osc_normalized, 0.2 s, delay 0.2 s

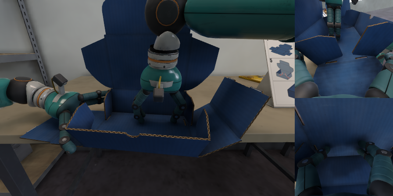R 479 -29 801, 21 1 -98, 10 99 3, 70, tips 0 -44 146, 12 43 147, -12 43 147. L 468 114 808, -16 -95 -26, -96 21 -18, 126, tips 0 102 126, 12 -102 128, -12 -103 129. Base. Head 0 22. Camera 190 0 973, 93 0 -37, 0 -100 0

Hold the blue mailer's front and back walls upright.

[0.000, 0.000, 0.000, 0.000, 0.000, 0.000, -0.09, 0.000, 0.000, 0.000, 0.000, 0.000, 0.000, 0.000, 0.000, 0.000, -0.003, -0.019, 0.040, 0.011, 0.100, 0.054, -1.00, 0.000, 0.000, 0.000, 0.000, 0.000, 0.000, 0.000, 0.000, 0.000, 0.000, 0.000, 0.000, 0.000, 0.000]
